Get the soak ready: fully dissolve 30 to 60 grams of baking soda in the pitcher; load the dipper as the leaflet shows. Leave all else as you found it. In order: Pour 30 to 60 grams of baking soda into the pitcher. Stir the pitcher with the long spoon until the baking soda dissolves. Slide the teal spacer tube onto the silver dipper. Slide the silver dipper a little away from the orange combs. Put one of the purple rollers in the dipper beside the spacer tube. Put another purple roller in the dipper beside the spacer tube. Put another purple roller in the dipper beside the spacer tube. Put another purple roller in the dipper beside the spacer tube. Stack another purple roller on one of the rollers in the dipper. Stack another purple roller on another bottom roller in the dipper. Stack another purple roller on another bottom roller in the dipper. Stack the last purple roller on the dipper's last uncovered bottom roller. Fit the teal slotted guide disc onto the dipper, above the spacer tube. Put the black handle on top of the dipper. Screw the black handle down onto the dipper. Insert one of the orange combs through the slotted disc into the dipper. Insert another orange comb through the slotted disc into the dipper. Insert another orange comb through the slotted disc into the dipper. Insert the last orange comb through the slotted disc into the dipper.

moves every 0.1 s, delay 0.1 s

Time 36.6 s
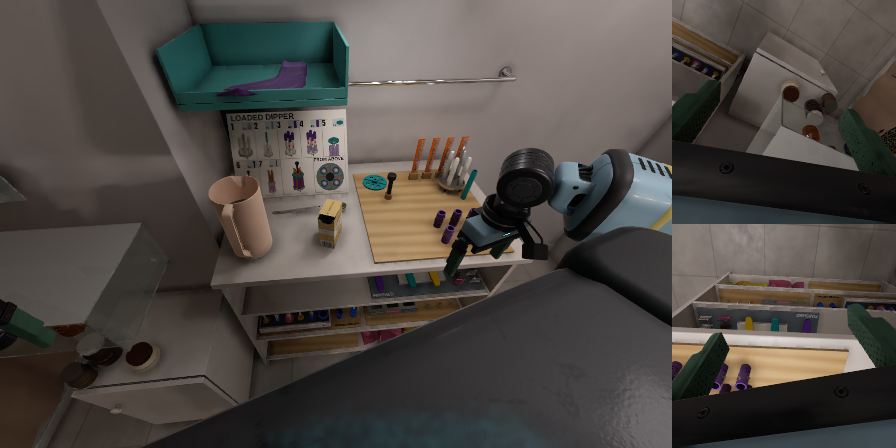C545 R569609330500600499407500463110e631552285 L384589278500600500407500463110e356548207

hold
R490503510504496505500
R473509526509490513500
R463512536512487517500
R460511539513485516500
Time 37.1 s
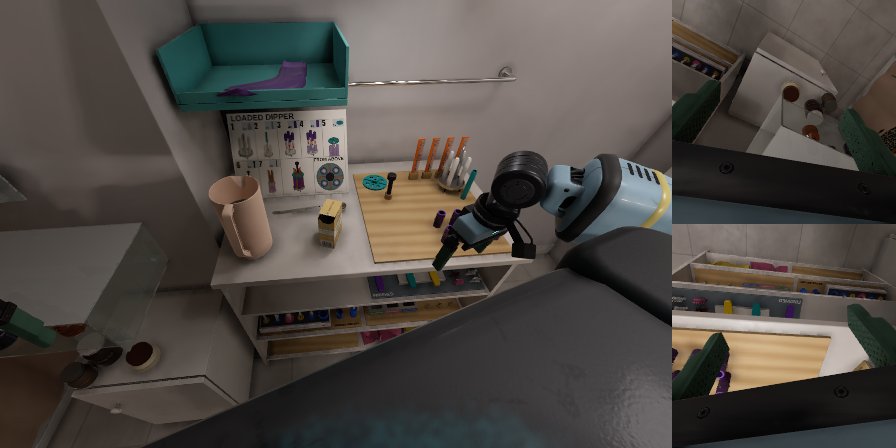C545 R559612339484598509413490451110e629560287 L384589278500600500407500463110e356548207

R460511538513485513500
R460510537513485511500
R461510537513484510500
R462511537512484509500
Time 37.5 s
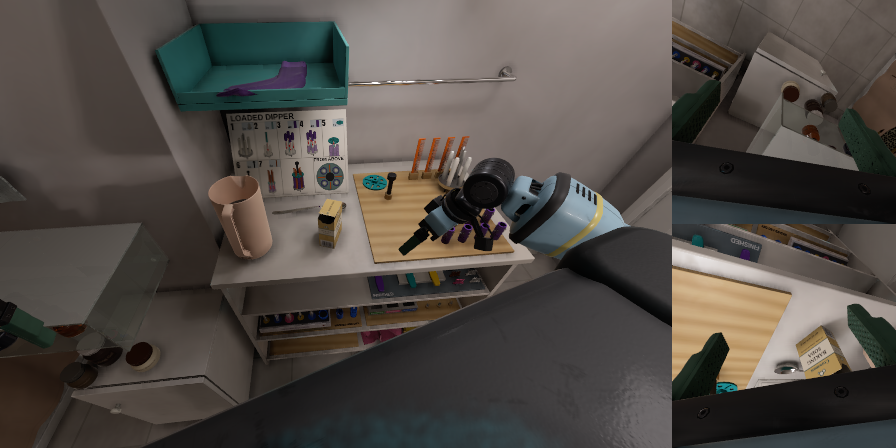C545 R542617355463591521430487430110e618578292 L384589278500600500407500463110e356548207

R461511537512485510500
R461510536512485512500
R461510535513484513500
R461510535514483513500
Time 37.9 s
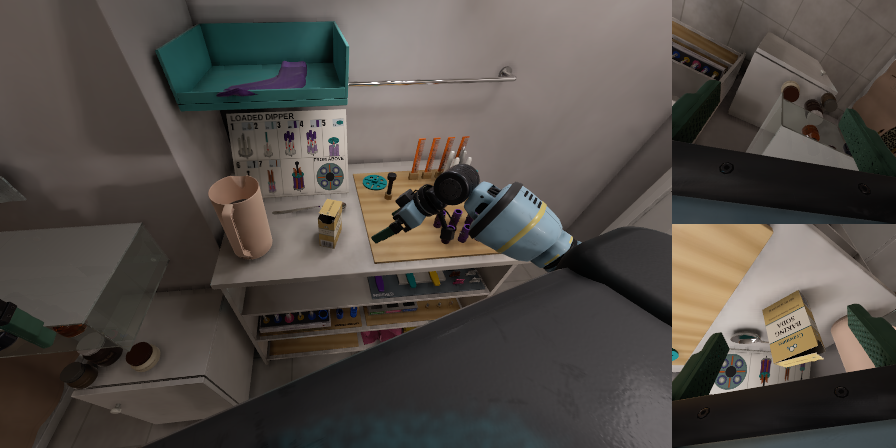C545 R525621371443578524450491414110e604589299 L384589278500600500407500463110e356548207

R462512533513484513500
R465515528511487512500
R472516520508490508500
R481514512504494505500
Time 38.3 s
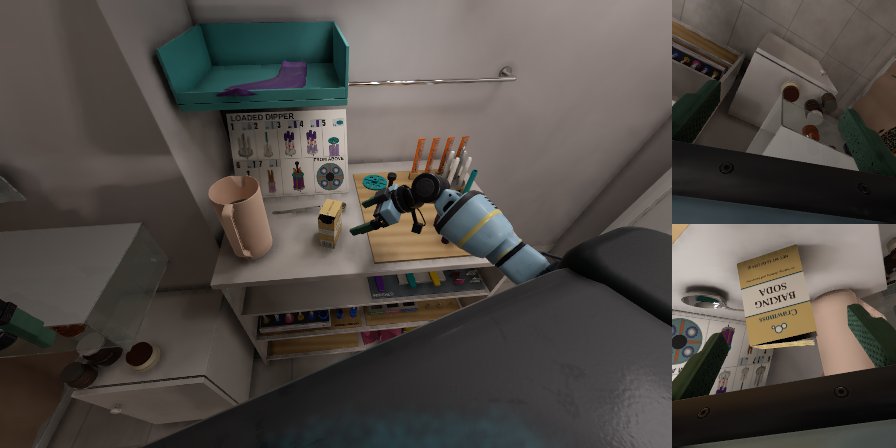C545 R509627383426564522471499404110e588596304 L384589278500600500407500463110e356548207

R490508506502498503500
R497504502
hold
hold
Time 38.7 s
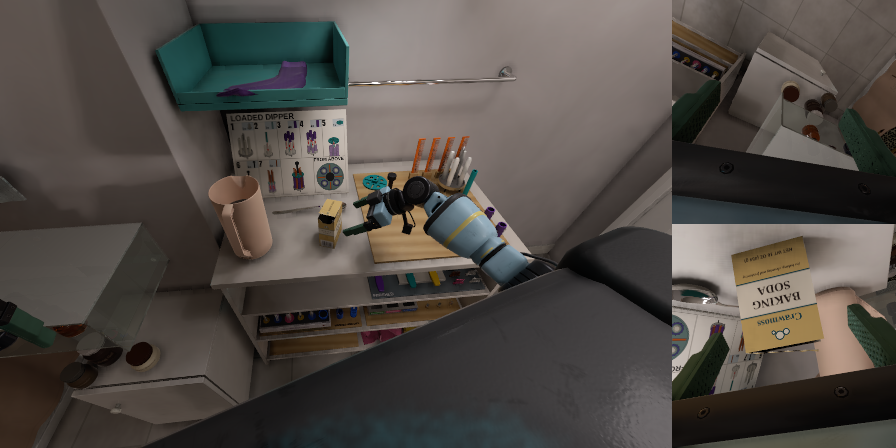C545 R507629385424561522472500404110e585597305 L384589278500600500407500463110e356548207

R498501501
R491508505
R483516509
R479519510
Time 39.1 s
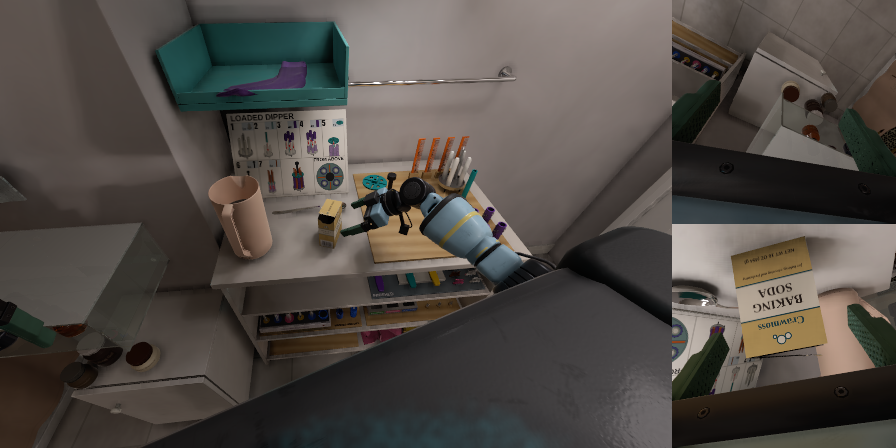C545 R504632386424561522473500404110e583597306 L384589278500600500407500463110e356548207

R479517510
R481517508
R481516506500500499500
R482515505
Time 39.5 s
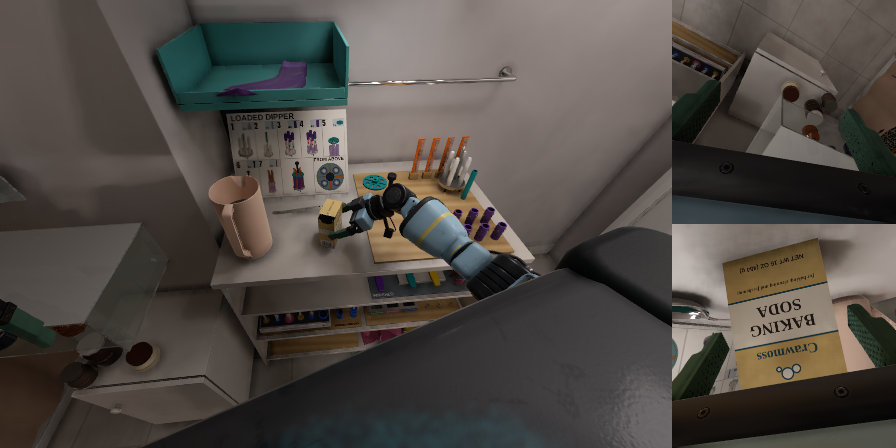C545 R494640390424562521473500404110e569598310 L384589278500600500407500463110e356548207

R484514505
R488510504
R492506502500500500497
R496503501
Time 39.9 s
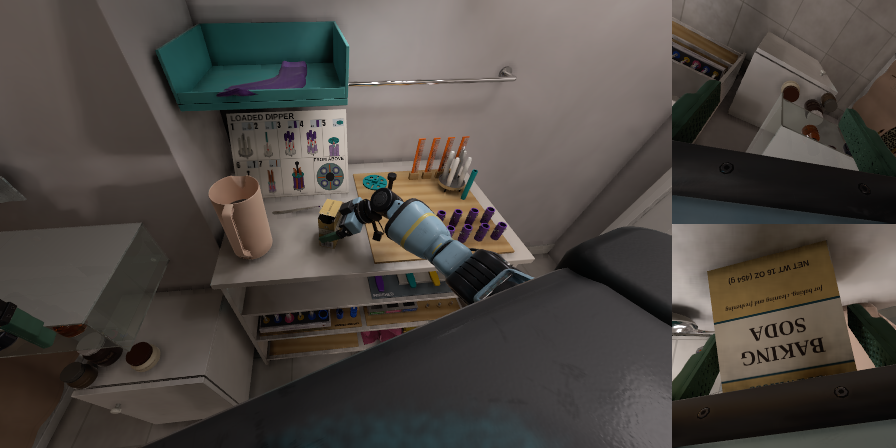C545 R488645392424562521473500404107e562597311 L384589278500600500407500463110e356548207

R499501500500500500497
R500500500
R501500500500500500497
hold
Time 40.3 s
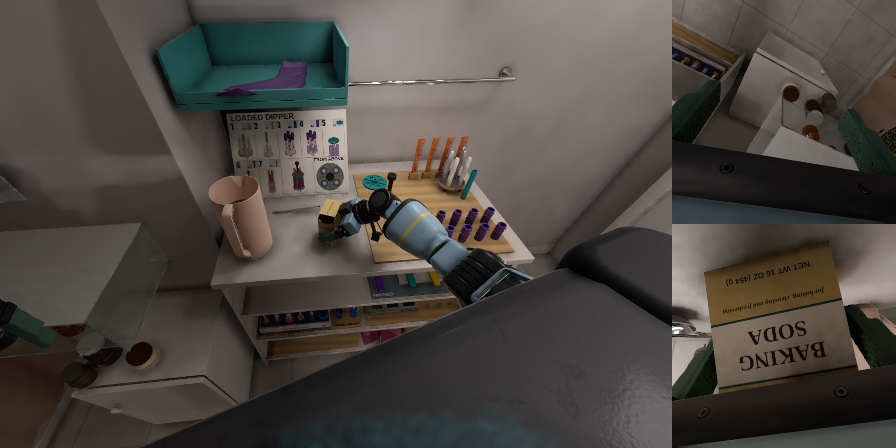C545 R488645392424562521473500404101e561597312 L384589278500600500407500463110e356548207

R500500500500500500497
hold
R500500500500500500497
hold
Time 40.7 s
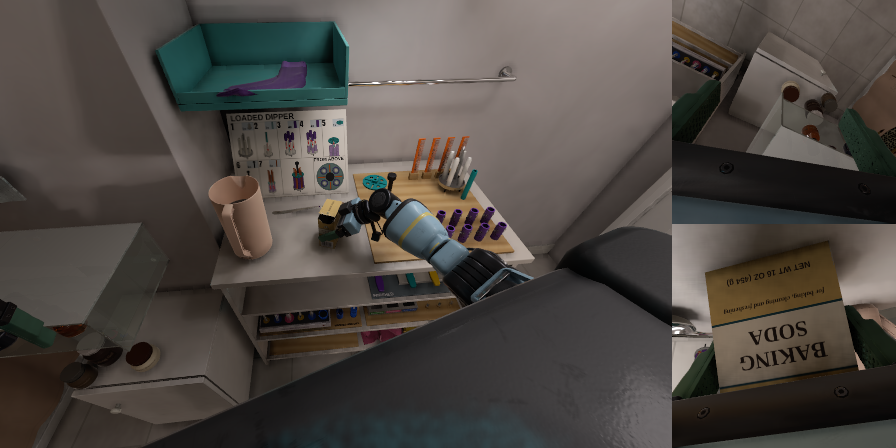C545 R488645392424562521473500404095e561597311 L384589278500600500407500463110e356548207

R500500500500500500497
hold
R500500500500500500497
hold
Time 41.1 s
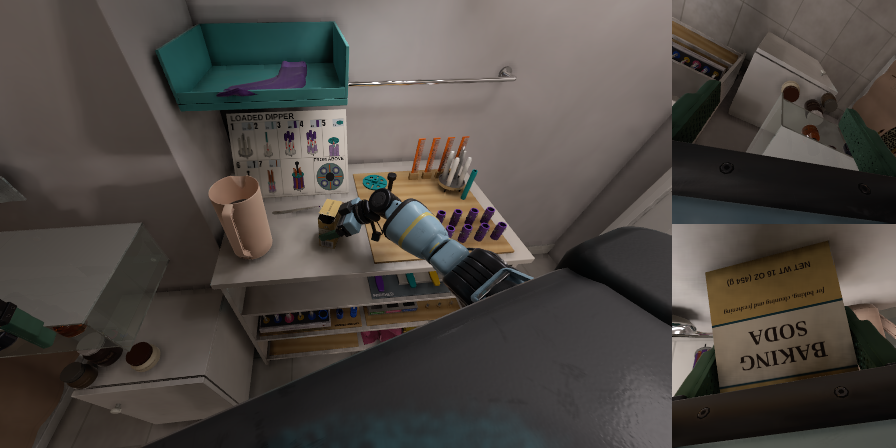C545 R488645392424562521473500404089e561597311 L384589278500600500407500463110e356548207

R500500500500500500497
hold
R499497500
R498483500501501499497
R495467502503502498500
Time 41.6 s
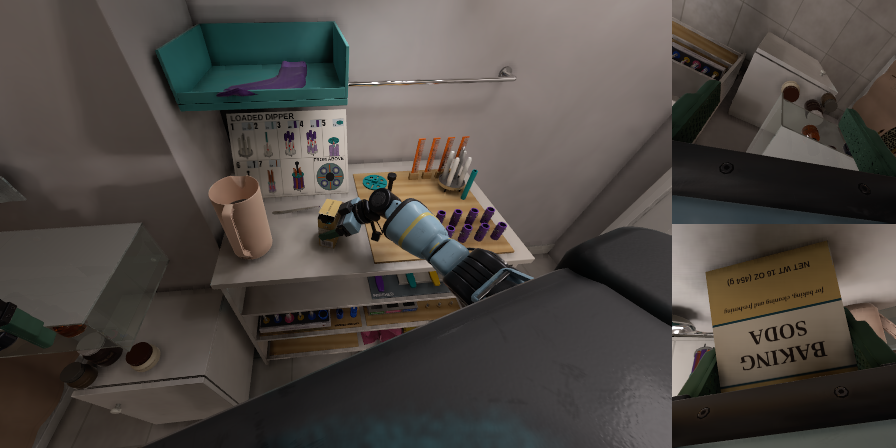C545 R488642392425562522472500404087e563597311 L384589278500600500407500463110e356548207

R490458504506504495500
R484457505509507492500
R479459507512510490500
R474460509513512489500
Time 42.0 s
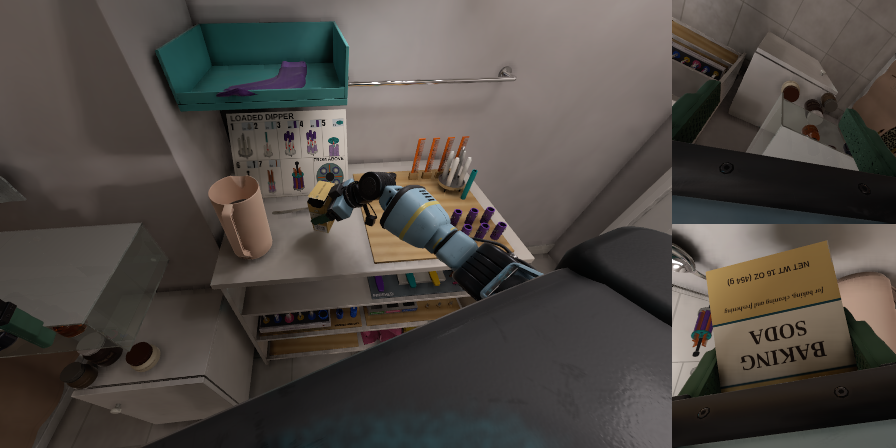C545 R483627394433566534465513407087e566595313 L384589278500600500407500463110e356548207

R473459510513514489500
R474459510513516489500
R475459509514517489500
R475457509515516488500
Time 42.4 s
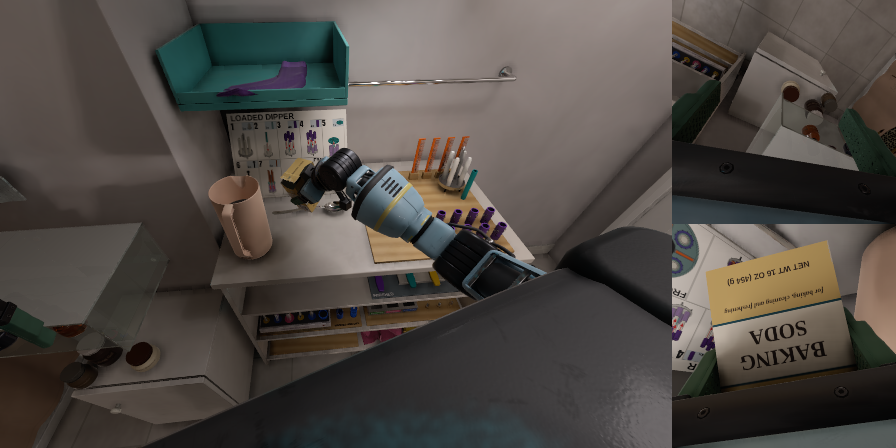C545 R470607398458565563449541424087e552589318 L384589278500600500407500463110e356548207

R476456508516514488500
R476457506517513488500
R477458505517511489500
R478460504517509490500
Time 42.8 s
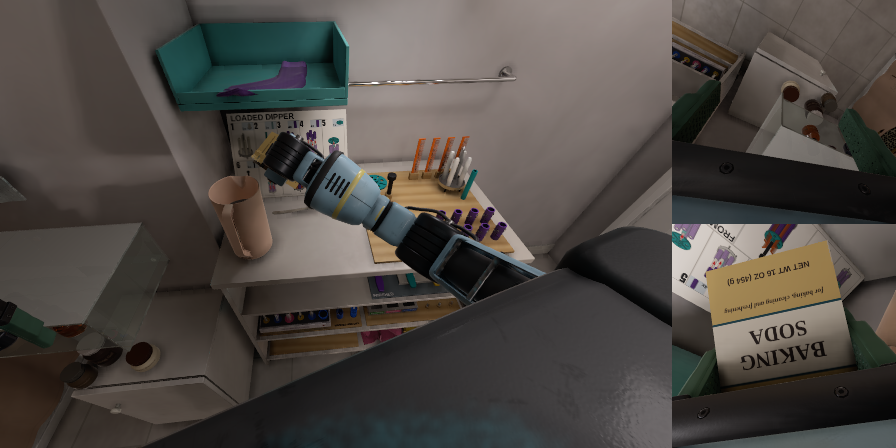C545 R460590401481554582446564445087e538582320 L384589278500600500407500463110e356548207

R484470502513507493500
R489480500509504496500
R495490501
hold
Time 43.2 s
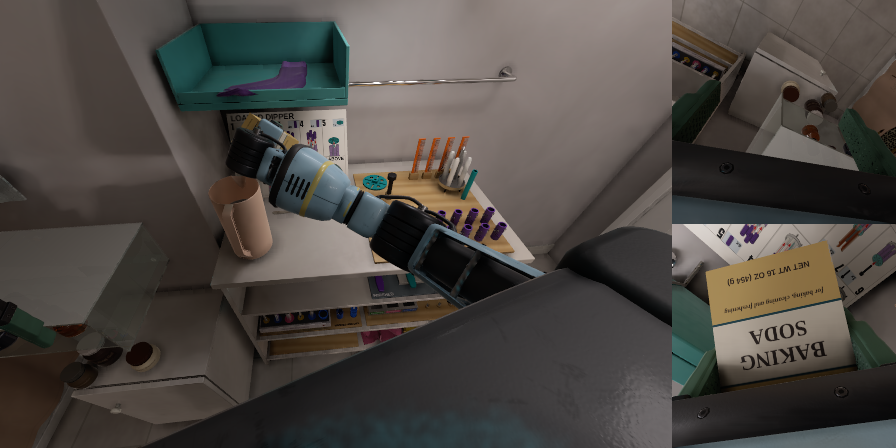C545 R454579402493540591448577462087e526575319 L384589278500600500407500463110e356548207

R501500500500500500500
hold
hold
hold
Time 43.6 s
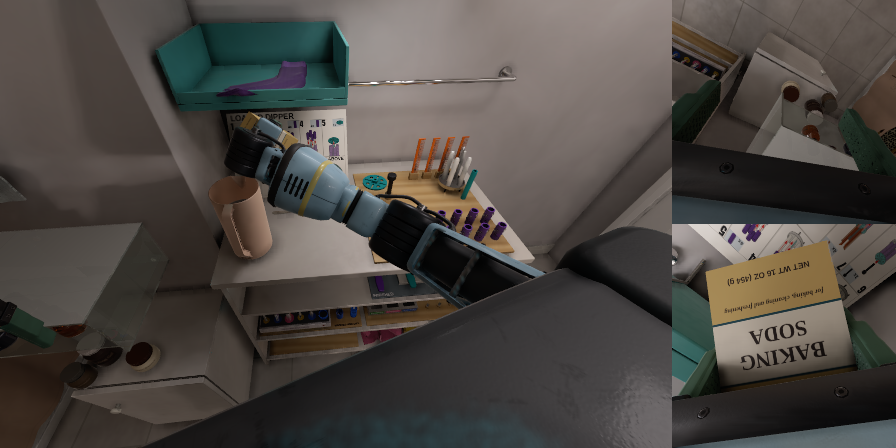C545 R454578402493540591448577462087e526574319 L384589278500600500407500463110e356548207

hold
hold
hold
R499498499505500494500
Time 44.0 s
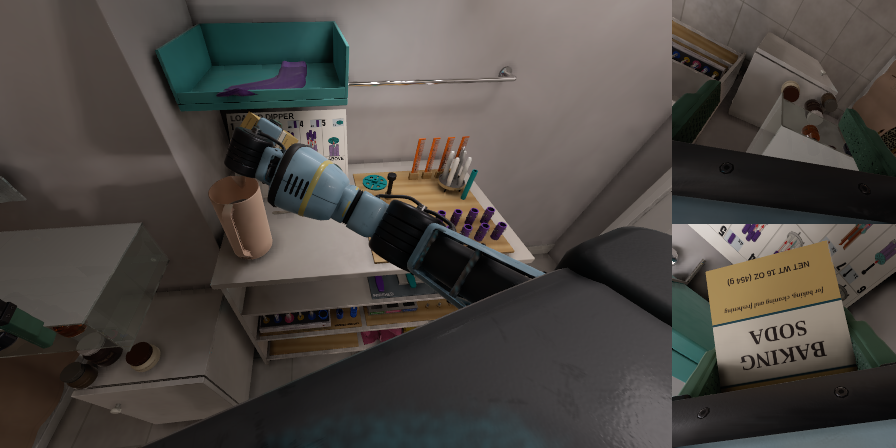C545 R454578402493540591448577462087e526574319 L384589278500600500407500463110e356548207

R499497499510501487500
R498496498511501485500
R497496497511500485500
R496496497511500485500
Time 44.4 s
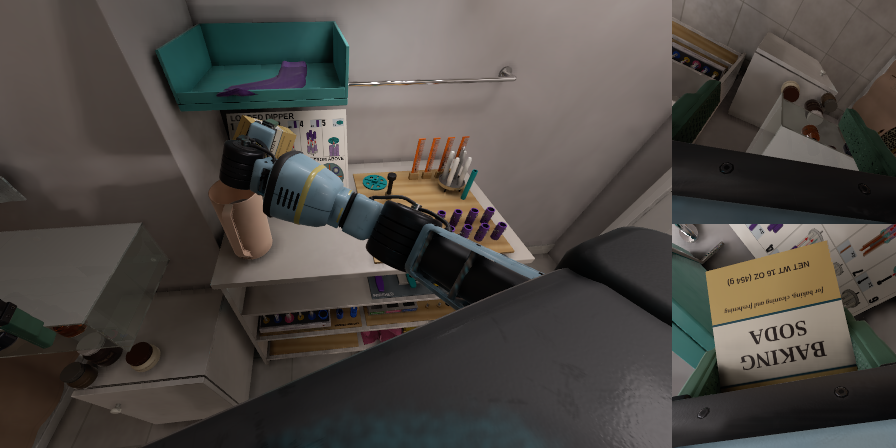C545 R453577401500526597465590476087e524574319 L384589278500600500407500463110e356548207

R496496497510500485500
R494495496510500485500
R493496495511500485500
R493496495511500485500
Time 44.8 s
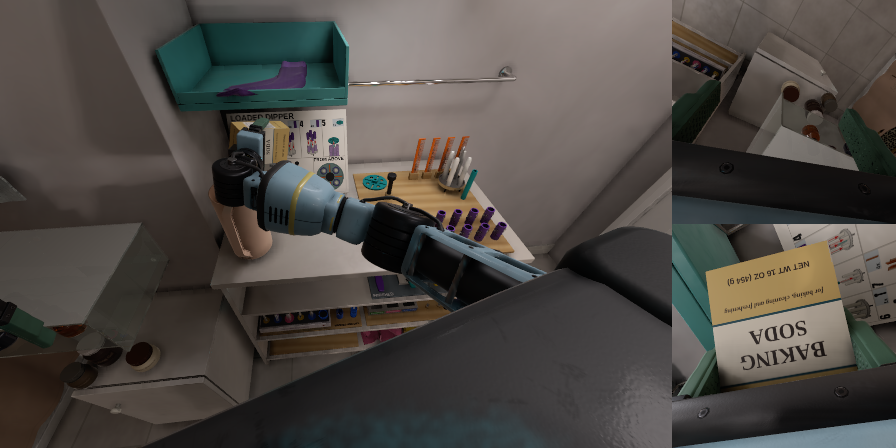C545 R451575400504510599487599491087e520573318 L384589278500600500407500463110e356548207

R494496495511500485500
R493496495510500485500
R493496495510500485500
R493495495510501486500
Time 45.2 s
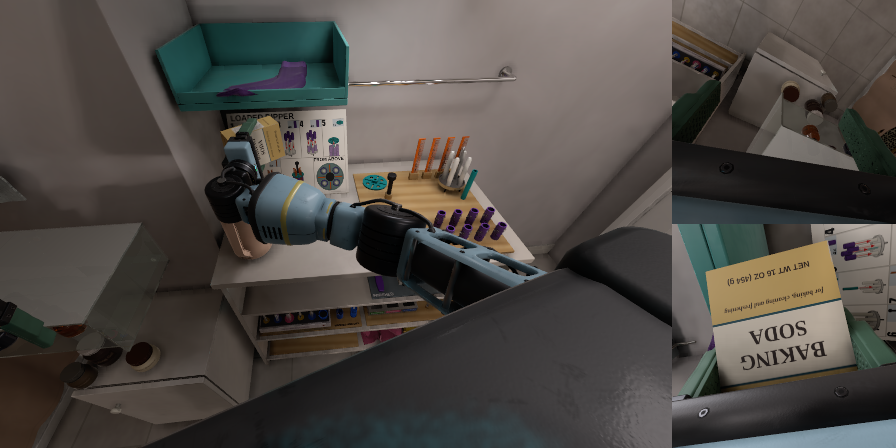C545 R448574398504495600507600505087e518573316 L384589278500600500407500463110e356548207

R494496495509501487500
R495496496507500490500
R497497498505500494500
R498499499502500497500
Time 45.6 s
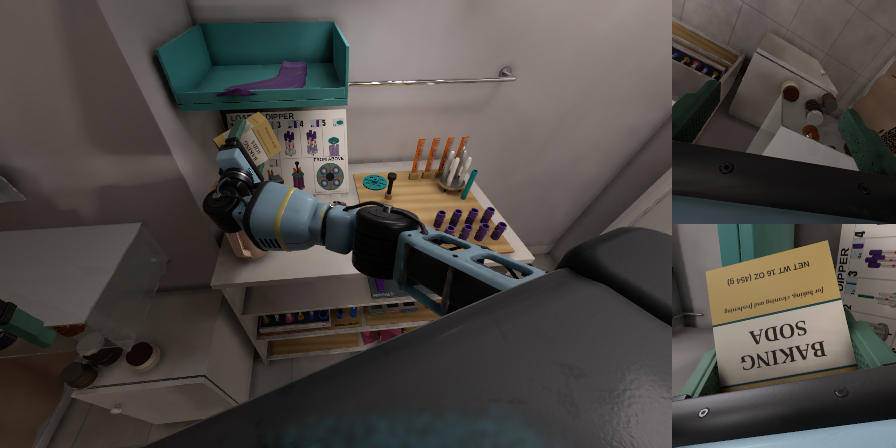C545 R446572396503482598524596517087e516572315 L384589278500600500407500463110e356548207

hold
hold
hold
hold
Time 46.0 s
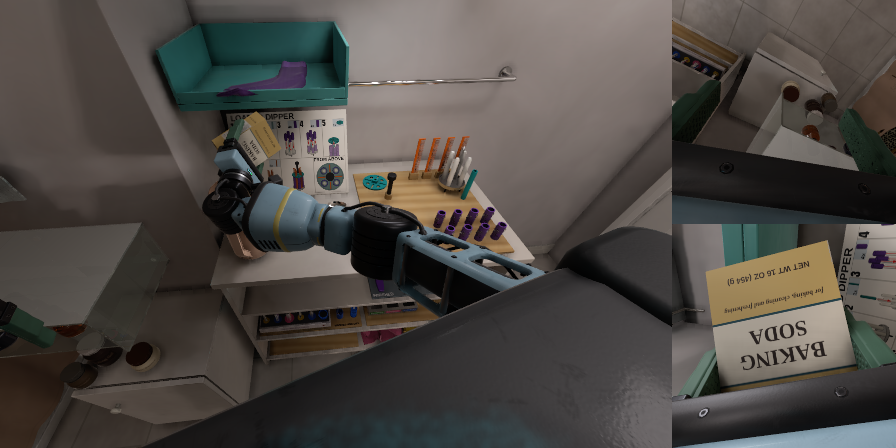C545 R445572396503481598525595518087e515572315 L384589278500600500407500463110e356548207

hold
hold
hold
hold
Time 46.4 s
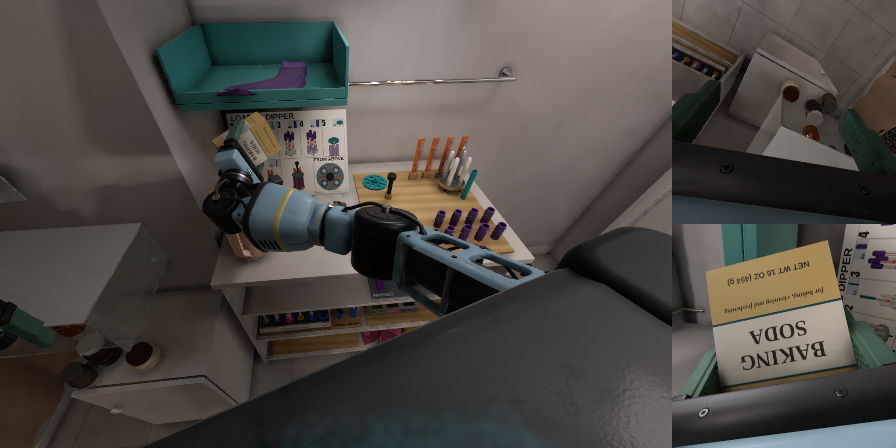C545 R445572396503481598525595518087e515572315 L384589278500600500407500463110e356548207

hold
hold
hold
hold
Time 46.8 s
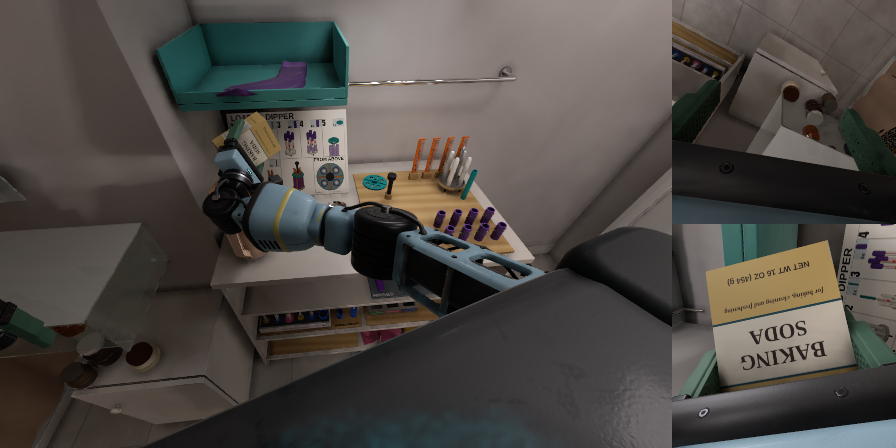C545 R445572396503481598525595518087e515572315 L384589278500600500407500463110e356548207

hold
hold
R500499500
R502500502498500504500
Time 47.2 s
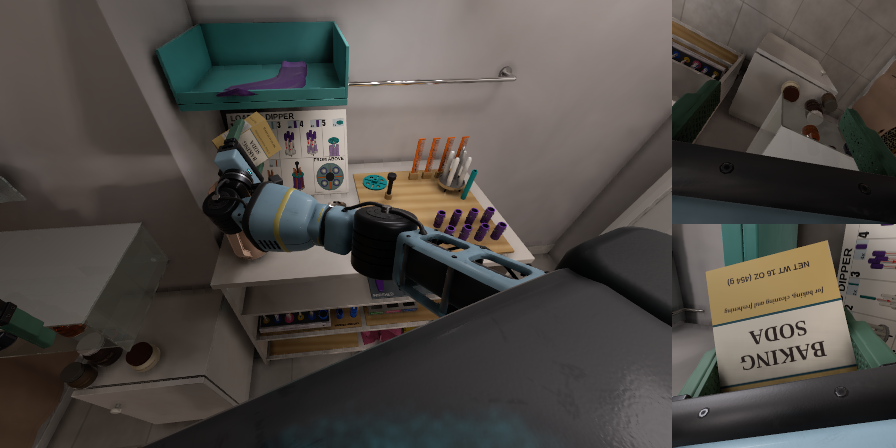C545 R445572396503481598525595518087e515572315 L384589278500600500407500463110e356548207

R507502505492499512500e507498506
R511505507487499519500e512499508
R512505508485499522500e512500506
R511506507484500523500e510502504
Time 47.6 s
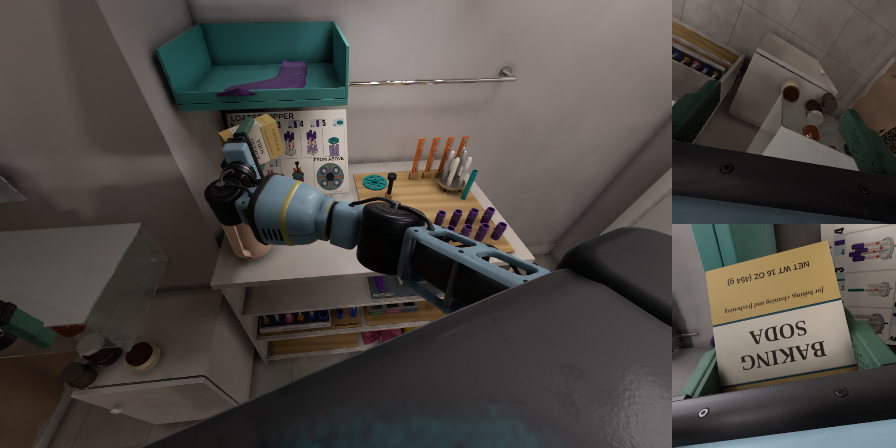C545 R449574399504499600501600501087e519572317 L384589278500600500407500463110e356548207

R509505507484500522500
R508507506484500521500
R507505505485500522500
R507506503485499521500
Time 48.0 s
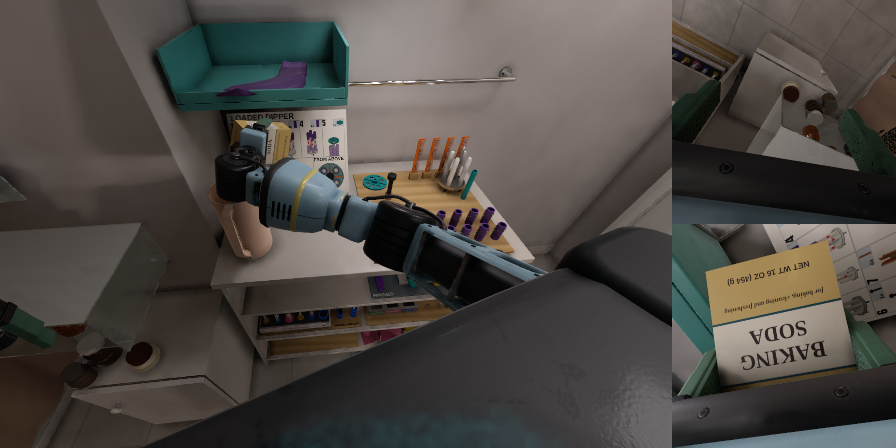C545 R453577401500524597467592477087e523573319 L384589278500600500407500463110e356548207

R509512502484498519500
R512520501482497517500
R517531499481494515500
R522540497481491513500
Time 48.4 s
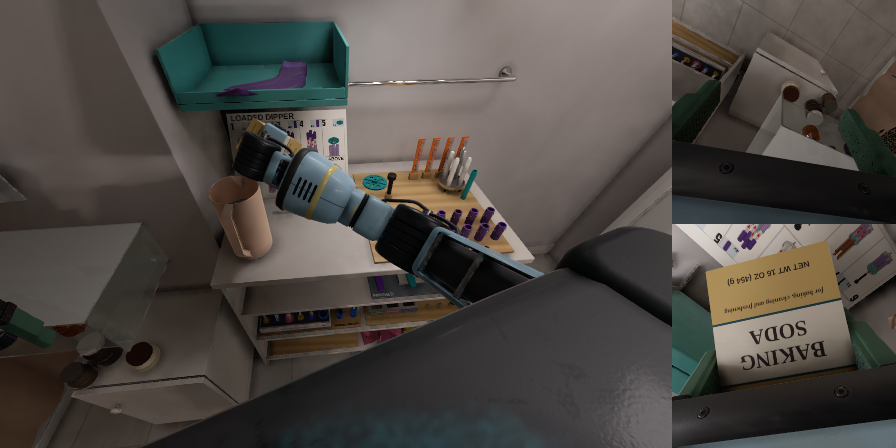C545 R458586402486548587447571452087e532579320 L384589278500600500407500463110e356548207

R526546496481489512500e543522499
R527546494481487513500
R527546492483484513500
R527546491485483512500
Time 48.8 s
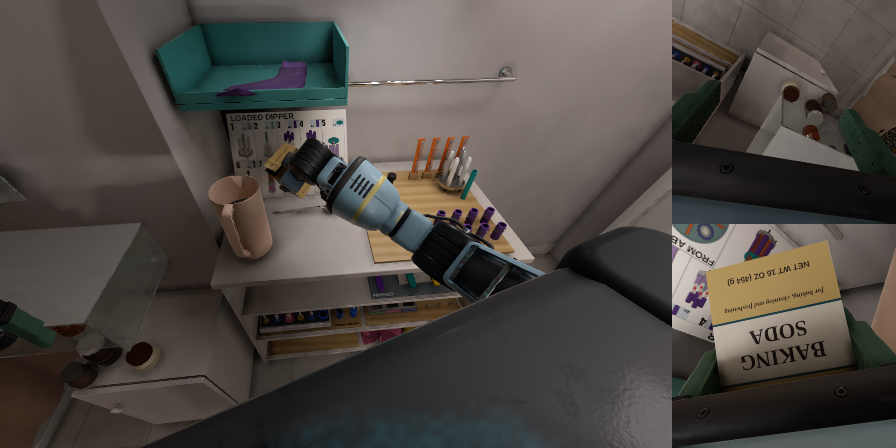C545 R469606399460564565449543426087e551589318 L384589278500600500407500463110e356548207

R528544490485483512500
R528543490485483512500
R528544490486484513500
R525543491487487512500
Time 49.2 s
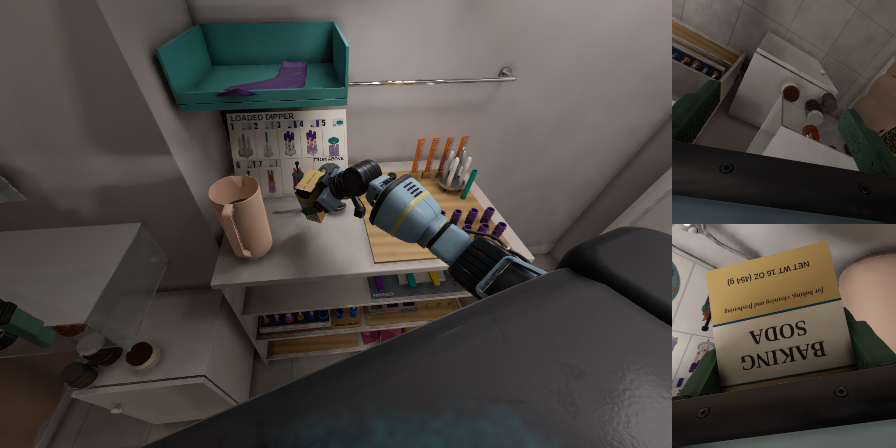C545 R482625395434566537464516408087e566593314 L384589278500600500407500463110e356548207

R519542493489491510500
R512538495492494507500
R506531497496497503500
R502520498498499501500
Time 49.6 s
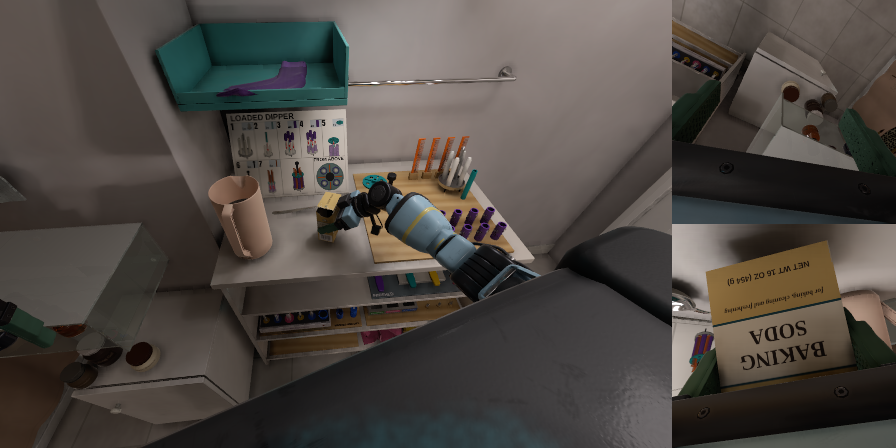C545 R488642392424562522473501404087e564596312 L384589278500600500407500463110e356548207

R501511499
R500506500500500500522
hold
hold
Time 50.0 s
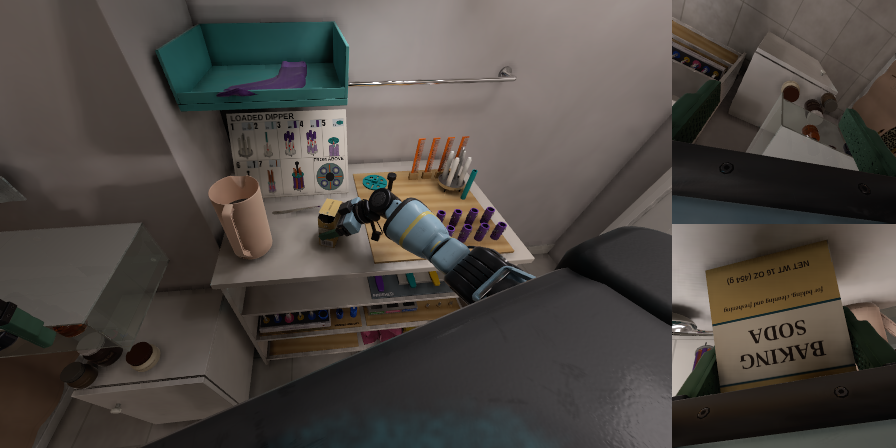C545 R488645393424561522473500404104e562596312 L384589278500600500407500463110e356548207

hold
R504498499
R511491497
R518486495
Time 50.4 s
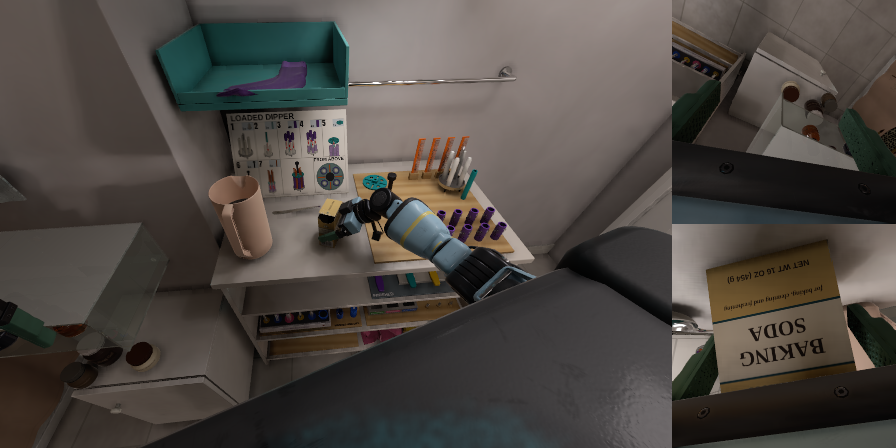C545 R490643392424562522473501404109e565597311 L384589278500600500407500463110e356548207

R521484493
R522482493
R523481494
R522482494
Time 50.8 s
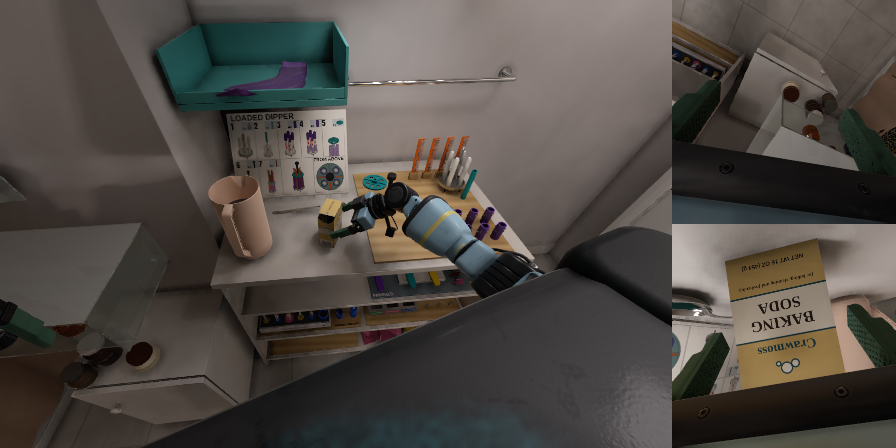C545 R500636389424562522472501404109e577597309 L384589278500600500407500463110e356548207

R517486495
R511491497
hold
R501499499
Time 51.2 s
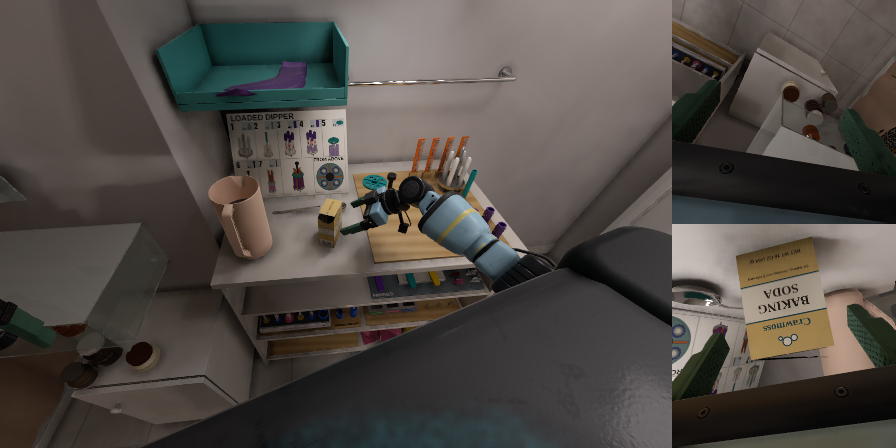C545 R505631388424562522473501404109e582596307 L384589278500600500407500463110e356548207

hold
R500500500
hold
hold
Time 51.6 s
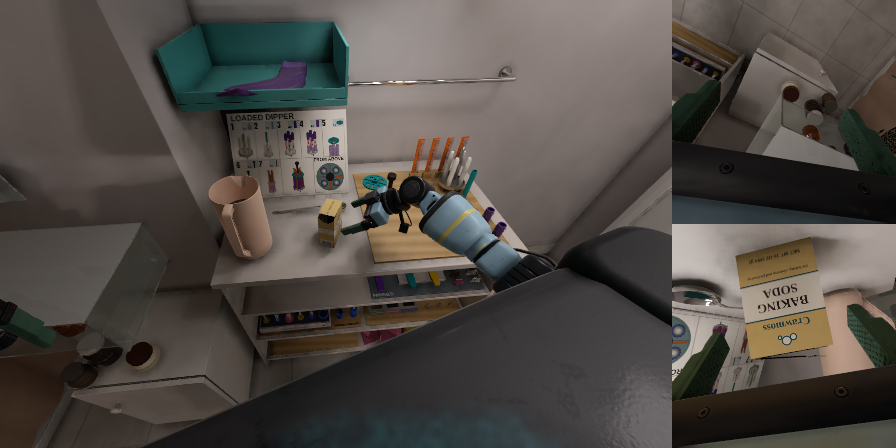C545 R505631388424562522473500404109e582596307 L384589278500600500407500463110e356548207

hold
hold
hold
hold
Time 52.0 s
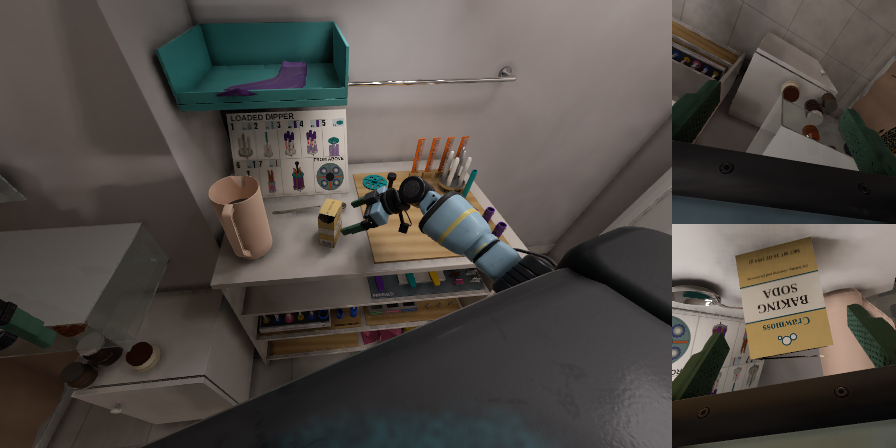C545 R505631387424562522473500404109e582596307 L384589278500600500407500463110e356548207

hold
hold
hold
hold
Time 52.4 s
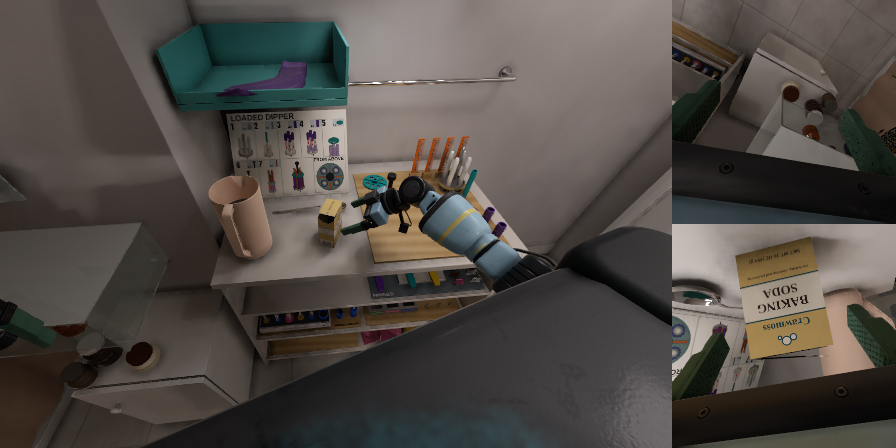C545 R505631388424562522473500404109e582596307 L384589278500600500407500463110e356548207

hold
hold
hold
hold
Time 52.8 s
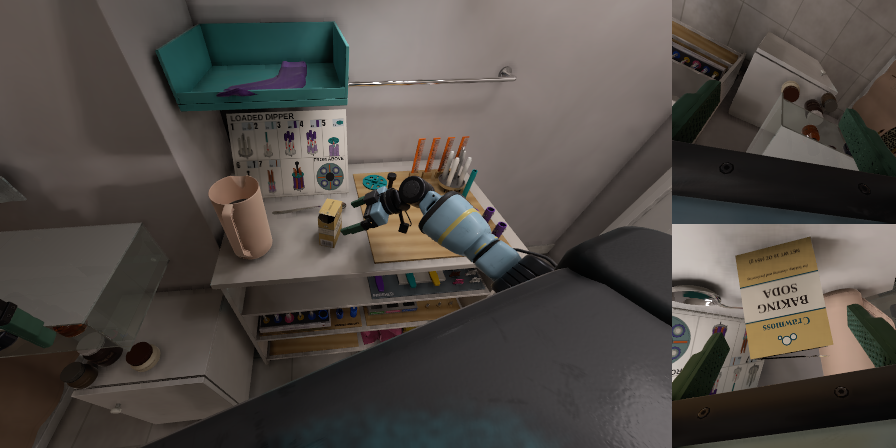C545 R505631388424562522473500404109e582596307 L384589278500600500407500463110e356548207

hold
hold
hold
hold
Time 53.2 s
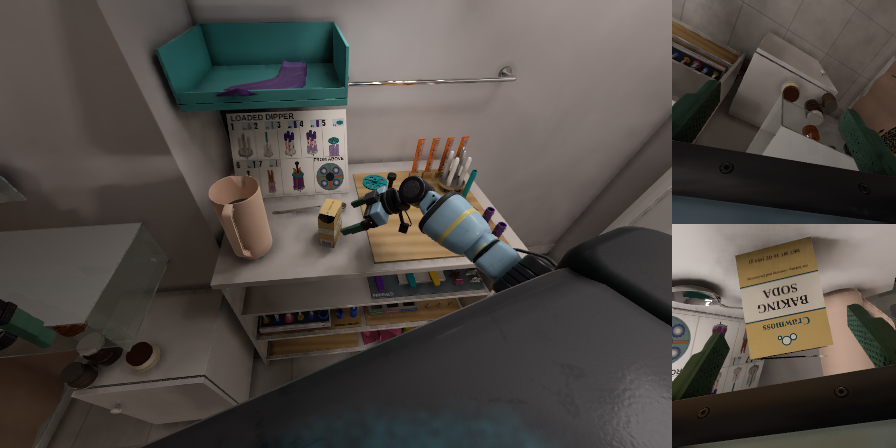C545 R505631388424562522473500404109e582596307 L384589278500600500407500463110e356548207

hold
R500499500
R501497500499500500500
R502494499497501499500
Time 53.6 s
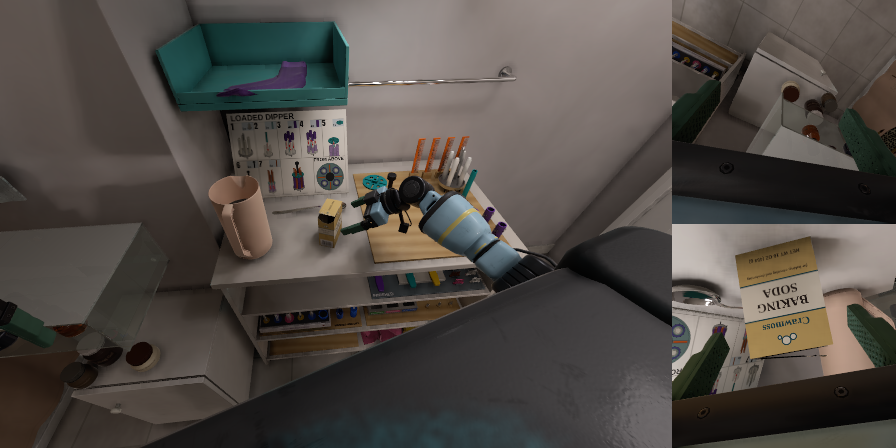C545 R505631387424562521473500404109e582596307 L384589278500600500407500463110e356548207

R503491499496502498500e507492504
R503489498495503498500e509490505
R504488497494503498500e509489505
R506487495493504497500e510488505
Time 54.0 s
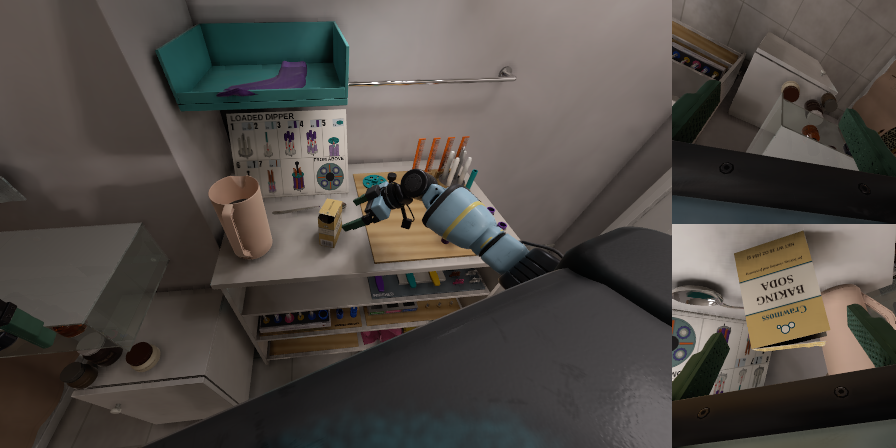C545 R507626386427566520469494405109e586592309 L384589278500600500407500463110e356548207

R508485494492505496500e512486505
R509486493491506495500e513485505
R511486492490508494500e515483505
R513486490490510494500e516481504
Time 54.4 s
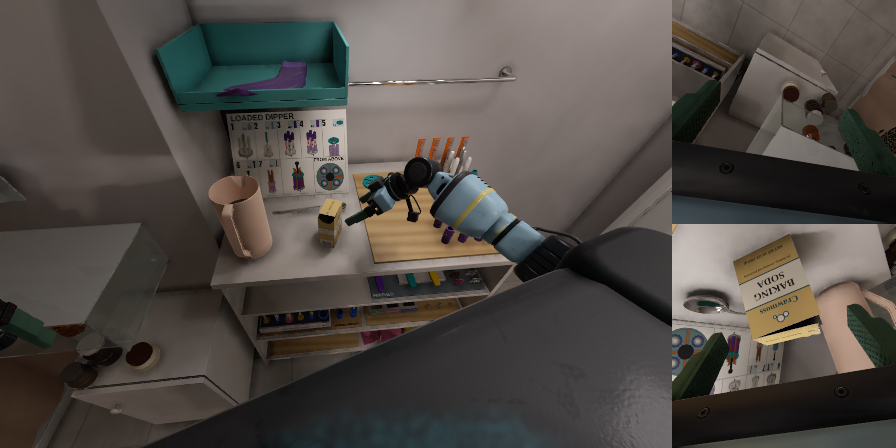C545 R510621384433572518460485409109e590587311 L384589278500600500407500463110e356548207

R516486488489511493500e517480502
R518487487489513492500e517479502
R520490486489514492500e518479501
R522490485489516492500e518478499
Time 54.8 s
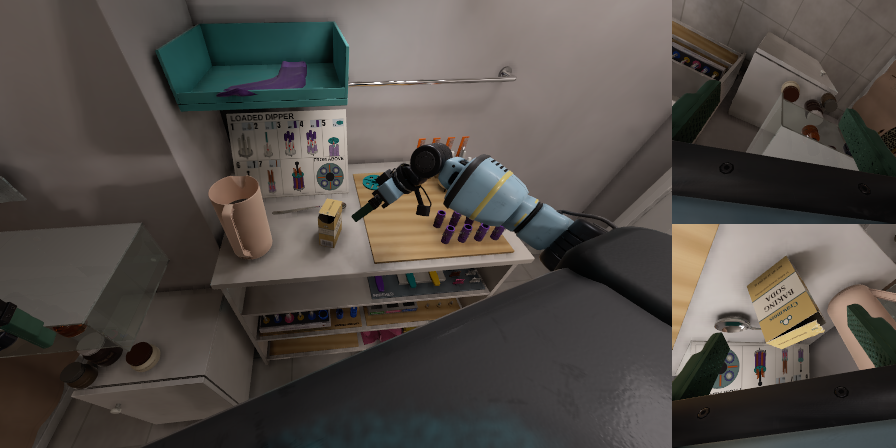C545 R519615378447583516440477424109e600576312 L384589278500600500407500463110e356548207

R525491483489518491500e518477498
R527492482490519491500e519477496
R528495481490520491500e518478495
R529495481491521491500e518479494
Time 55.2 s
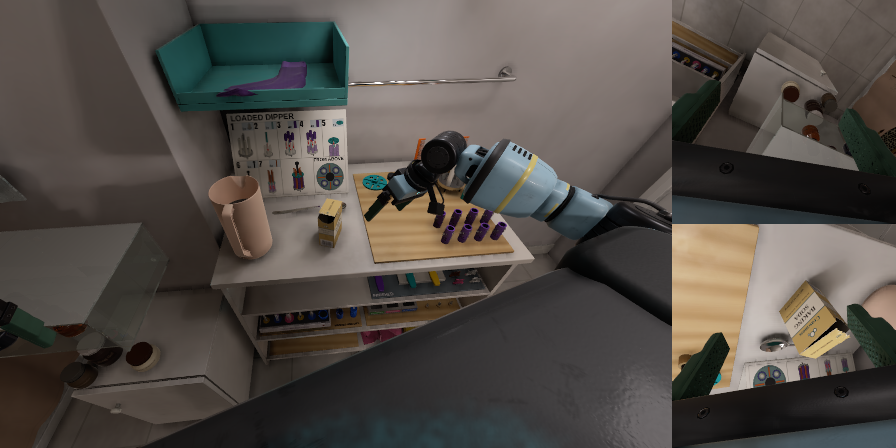C545 R529612371462591516420476444109e606569311 L384589278500600500407500463110e356548207

R530495481492522492500e517480492
R530497480493522492500e517481490
R530495480494522492500e516481490
R529499479495522493500e515484489
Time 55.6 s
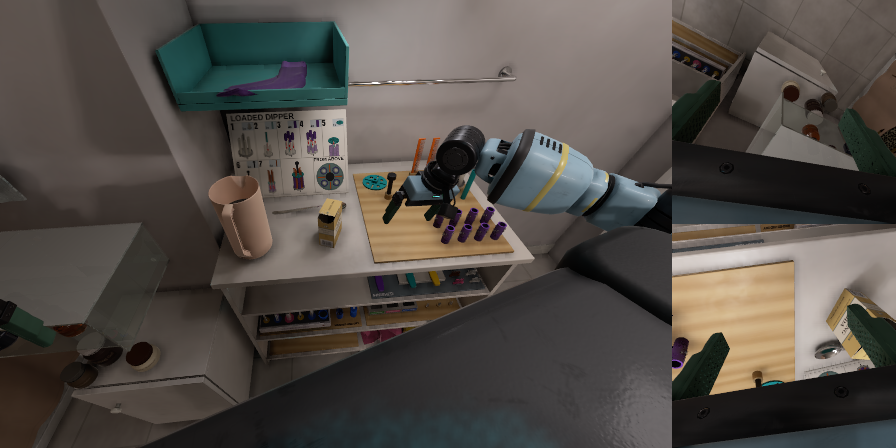C545 R544609361481597515403484481109e615557306 L383589278500600500407500463110e356548207

R527498481496521494500e513486489
R525497482497520494500e512486489
R524499482497518494500e511488489
R521499483498517495500e511489489
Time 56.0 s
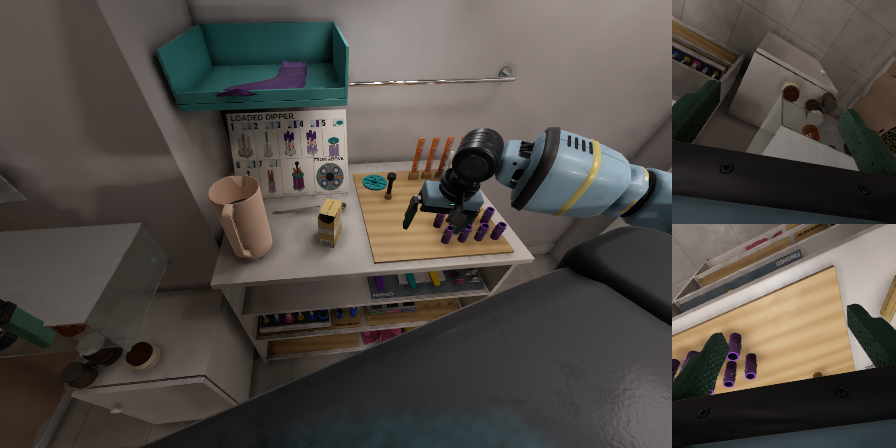C545 R554609354494599515401492508109e620553302 L383589278500600500407500463110e356548207

R518498485499515496500
R515499486499513497500
R513498489499510497500
R510499492499508498500
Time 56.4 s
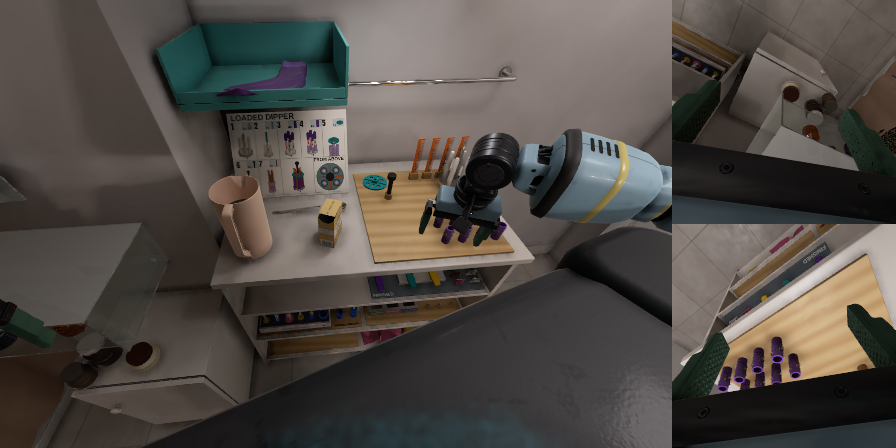C545 R562608347503599513405499531109e625548297 L384589278500600500407500463110e356548207

R506500494499506499500
R504500496
R502500499500501499500
R500500500
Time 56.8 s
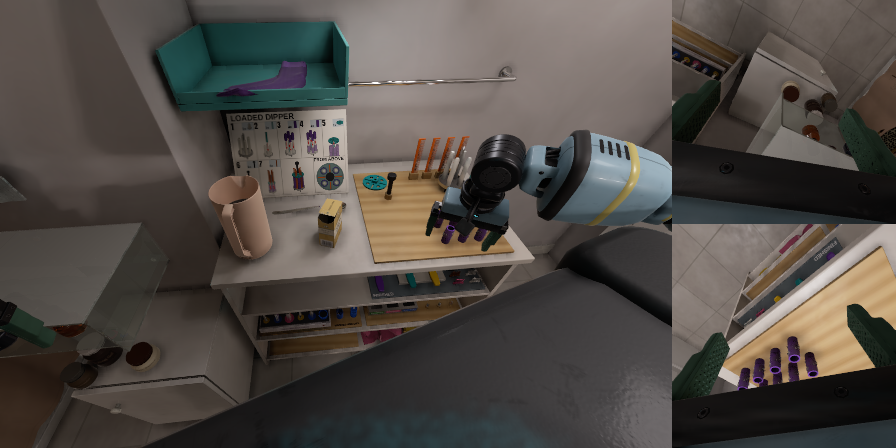C545 R564608345506599513407501537109e626548296 L384589278500600500407500463110e356548207

hold
hold
hold
B503501503
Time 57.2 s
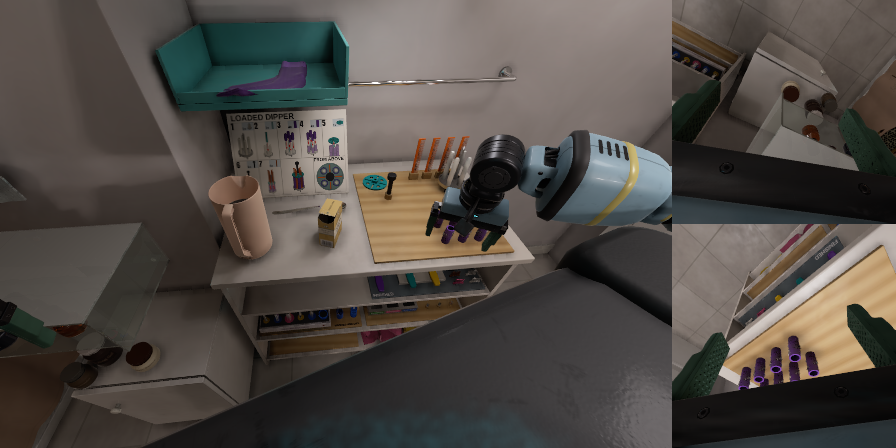C545 R564608345506599513407501537109e625548296 L384589278500600500407500463110e356548207

B513504511
B527508522
B539513532
B549516540
